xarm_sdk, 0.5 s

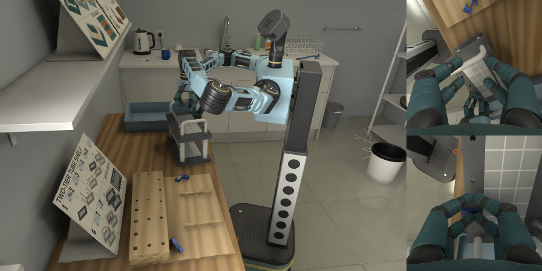R 416 0 196, -7 13 -99, 85 53 0, 0, tips 19 -7 131, 19 5 132, -19 6 131, -19 -6 131. L 409 207 321, 0 0 -100, 100 0 0, 34, tips 19 25 132, 19 -25 131, -19 -24 131, -19 24 131. Base. Camera 48 1370 859, 21 -85 -49, -97 -25 2
right.set_servo_cartesian([415.9, 0.4, 196.1, 179.7, -8.4, 122.2])
right.set_gripper_position(0)
right.move_thumb(18.7, -7.5, 131.4)
right.move_index(18.6, 5.0, 131.6)
right.move_middle(-18.6, 5.8, 131.0)
right.move_ring(-18.6, -6.4, 130.9)
left.set_servo_cartesian([409.2, 206.7, 321.2, 179.9, 0.1, 89.9])
left.set_gripper_position(257)
left.move_thumb(19.0, 25.1, 131.6)
left.move_index(18.6, -24.8, 131.2)
left.move_middle(-18.6, -24.2, 130.9)
left.move_ring(-18.6, 24.0, 130.8)
base.move(0.0, 0.0, 0.0)

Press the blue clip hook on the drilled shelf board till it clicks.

right.set_servo_cartesian([415.2, 0.8, 176.0, 180.1, -8.9, 122.1])
right.move_thumb(18.7, -3.8, 129.6)
right.move_index(18.6, 0.1, 129.4)
right.move_middle(-18.6, 2.0, 129.3)
right.move_ring(-18.6, -1.3, 129.2)
left.set_servo_cartesian([410.5, 206.9, 320.7, 180.0, 0.2, 89.9])
left.set_gripper_position(258)
left.move_index(18.6, -25.6, 131.1)
left.move_middle(-18.6, -23.7, 131.1)
left.move_ring(-18.6, 24.0, 130.7)
base.move(0.1, 0.1, 0.0)
